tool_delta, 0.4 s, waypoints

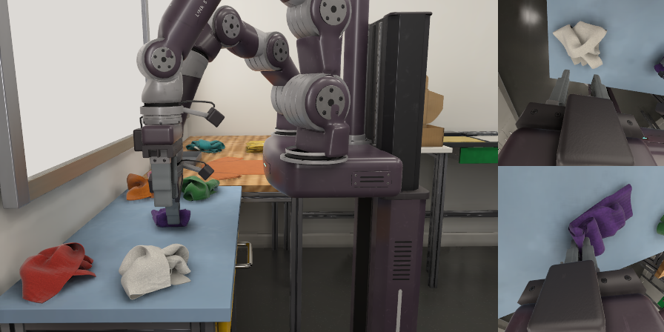R -183 309 961, -1 95 32, -4 -32 95, 10. L -143 184 692, 0 100 0, 0 0 100, 42. Base. Camera 1136, 0 19 98, 100 1 0

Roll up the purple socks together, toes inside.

R500504487530500495497 L500500500 B500500500
